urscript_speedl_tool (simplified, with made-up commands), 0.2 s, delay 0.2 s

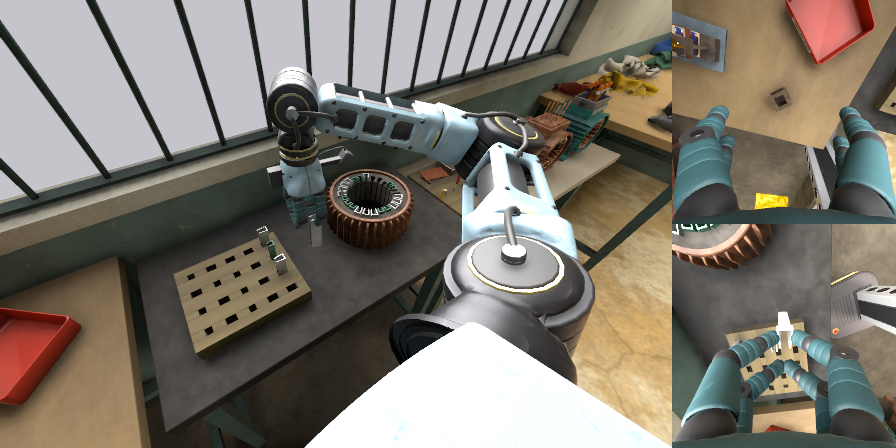R -57 378 377, 0 100 -1, 40 -1 -92, 10, tips 18 -12 131, 19 14 132, -19 6 130, -19 -6 130. L -538 305 -2, 0 100 0, 66 0 75, 112, tips 19 66 131, 19 -66 131, -19 -66 131, -19 66 131. Base. Head -49 46. Camera 592, 0 72 69, 100 0 0

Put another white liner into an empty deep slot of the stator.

right: speedl(in_tool([0.263, -0.141, -0.003, -0.03, 0.01, 0.35]), a=5)
right: rq_move(255)
right: set_thumb([0.000, 0.000, 0.000])
right: set_index([0.000, 0.000, 0.000])
right: set_middle([0.000, 0.000, 0.000])
right: set_ring([0.000, 0.000, 0.000])
left: speedl(in_tool([0.000, 0.000, 0.000, 0.00, 0.00, 0.00]), a=5)
left: rq_move(0)
left: set_thumb([0.000, 0.000, 0.000])
left: set_index([0.000, 0.000, 0.000])
left: set_middle([0.000, 0.000, 0.000])
left: set_ring([0.000, 0.000, 0.000])
set_base([0.000, 0.000, 0.00])
set_head([0.00, 0.00])
